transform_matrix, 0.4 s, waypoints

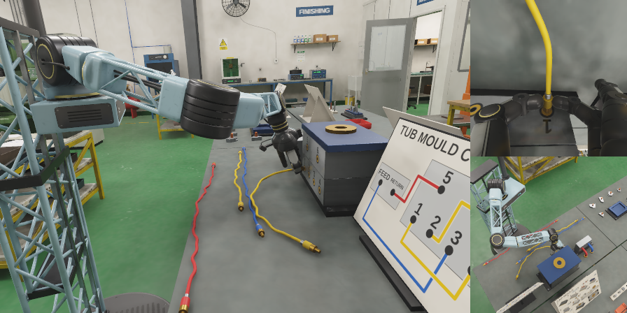R 781 -18 52, 34 -4 -94, 25 97 5, 13, tips 0 -21 157, 30 95 177, 0 16 161, -30 95 177. Camera 259 -1000 457, 26 92 -30, 96 -29 -5
matrix: -0.906 0.253 0.339 0.781 0.256 0.966 -0.038 -0.018 -0.337 0.053 -0.940 0.052; gripper: 0.013; thumb: 0.000 -0.021 0.157; index: 0.030 0.095 0.177; middle: 0.000 0.016 0.161; ring: -0.030 0.095 0.177

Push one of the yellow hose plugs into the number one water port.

matrix: -0.858 0.227 0.461 0.765 0.224 0.973 -0.062 -0.013 -0.463 0.050 -0.885 0.046; gripper: 0.000; thumb: 0.000 -0.009 0.152; index: 0.030 0.119 0.162; middle: 0.000 -0.004 0.149; ring: -0.030 0.119 0.162
